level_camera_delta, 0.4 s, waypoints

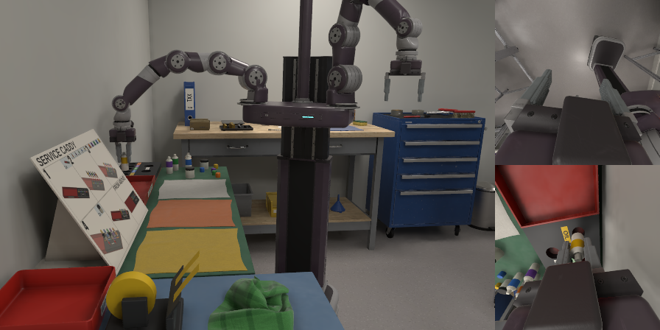R -494 341 1572, 0 100 0, -99 0 -12, 26. L 526 76 1365, 1 100 0, -93 1 36, 94. Base. Camera 431, 0 22 97, 100 -1 0

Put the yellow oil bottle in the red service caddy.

R499505498500500500496 L500500500 B500500500
